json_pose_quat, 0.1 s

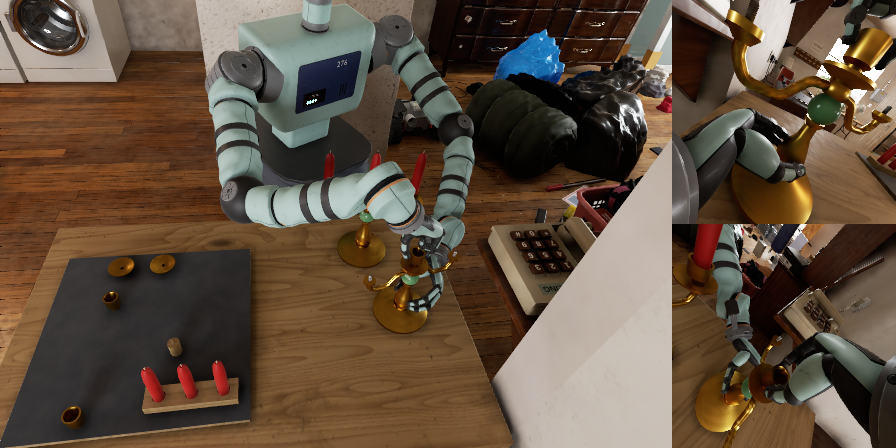R 583 -142 190, -1 0 -100, 47 88 0, 17, tips 12 18 105, 13 58 105, 5 38 53. L 585 -138 51, -14 -95 -26, -99 15 0, 32, tips 13 -15 105, 18 -59 105, 3 -60 105. Base. Camera 884 -623 790, -53 47 -71, 61 79 7
{"right": {"position": [0.583, -0.142, 0.190], "rotation": [0.006, -0.240, -0.971, 0.000], "gripper": 0.017, "thumb": [0.012, 0.018, 0.105], "index": [0.013, 0.058, 0.105], "middle": [0.005, 0.038, 0.053]}, "left": {"position": [0.585, -0.138, 0.051], "rotation": [0.461, 0.520, -0.601, 0.395], "gripper": 0.032, "thumb": [0.013, -0.015, 0.105], "index": [0.018, -0.059, 0.105], "middle": [0.003, -0.060, 0.105]}, "base": [0.000, 0.000, 0.000]}

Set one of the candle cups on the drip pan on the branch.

{"right": {"gripper": 0.020, "thumb": [0.002, 0.017, 0.105], "index": [0.023, 0.059, 0.105], "middle": [0.005, 0.038, 0.056]}, "left": {"gripper": 0.017, "thumb": [0.015, -0.035, 0.100], "index": [0.017, -0.046, 0.102], "middle": [0.003, -0.053, 0.103]}}
